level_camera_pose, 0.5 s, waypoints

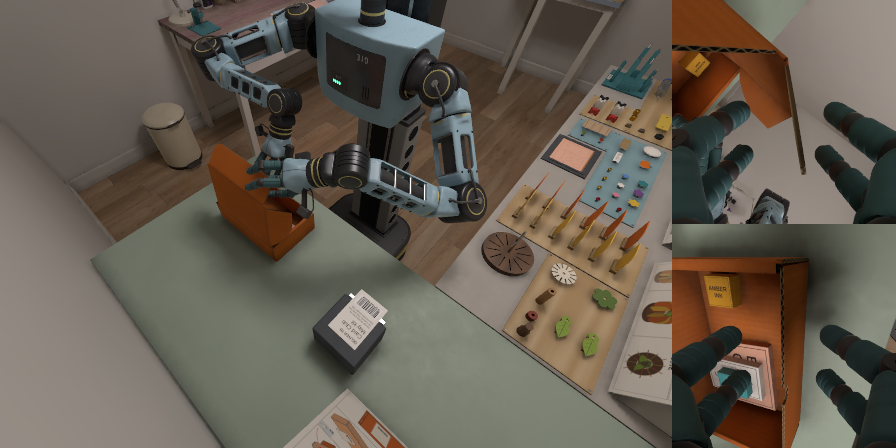R -180 664 647, -24 92 -29, 60 38 70, 53, tips 19 -36 131, 19 33 131, -19 33 131, -19 -34 131. L -162 517 489, -88 42 21, -47 -78 -41, 50, tips 18 35 131, 19 -31 131, -19 -32 131, -19 32 132. Base. Camera 752, 0 81 59, 100 0 0
R455666412476592471560538570053t500500500i500500500m500500500r500500500 L460629372412542521453422459050t500500500i500500500m500500500r500500500 B500500500

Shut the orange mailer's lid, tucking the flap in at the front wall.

R436642418499587452527547584070t500493500i500511499m500510500r500491500 L473629359419547534447415492069t500508500i500489500m500489500r500511500
